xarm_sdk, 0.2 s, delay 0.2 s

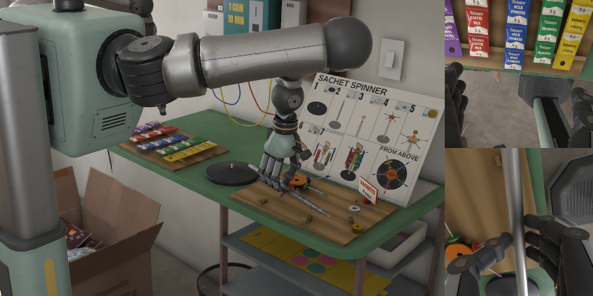R 460 -248 83, 4 6 -100, -99 17 -3, 13, tips 0 -16 144, 23 14 146, 0 14 146, -23 14 146. L 477 304 164, 0 0 -100, 0 -100 0, 126, tips 0 76 145, 23 -74 147, 0 -74 147, -23 -74 147. Base. Camera -553 -1020 682, 67 65 -37, 70 -72 0
right.set_servo_cartesian([460.2, -247.7, 83.5, -178.4, 3.9, -99.7])
right.set_gripper_position(86)
right.move_thumb(0.0, -16.3, 144.4)
right.move_index(23.0, 14.2, 146.5)
right.move_middle(0.0, 14.1, 146.3)
right.move_ring(-23.0, 14.0, 146.2)
left.set_servo_cartesian([477.2, 303.6, 164.0, -179.9, 0.1, 0.0])
left.set_gripper_position(850)
left.move_thumb(0.0, 75.7, 144.9)
left.move_index(23.0, -74.1, 146.5)
left.move_middle(0.0, -74.1, 146.5)
left.move_ring(-23.0, -74.1, 146.5)
base.move(0.0, 0.0, 0.0)

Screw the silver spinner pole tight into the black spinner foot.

right.set_servo_cartesian([470.9, -214.9, 112.9, -181.8, 15.8, -127.2])
right.set_gripper_position(0)
right.move_thumb(0.0, -9.4, 141.9)
right.move_index(23.0, 9.5, 145.0)
right.move_middle(0.0, 9.5, 145.0)
right.move_ring(-23.0, 9.4, 144.9)
left.set_servo_cartesian([477.3, 303.7, 163.9, -179.9, 0.1, 0.0])
base.move(0.0, 0.2, 0.0)
